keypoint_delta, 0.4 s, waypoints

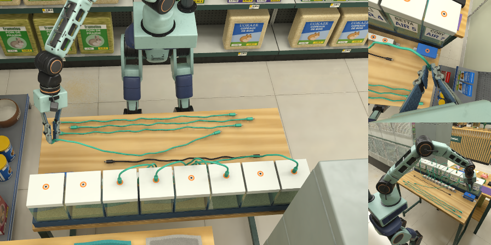R -386 1284 799, -7 91 -40, -80 -29 -52, 12. Camera 2280, 5 82 56, 100 -6 0

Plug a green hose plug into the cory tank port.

R485476490520466441533480465
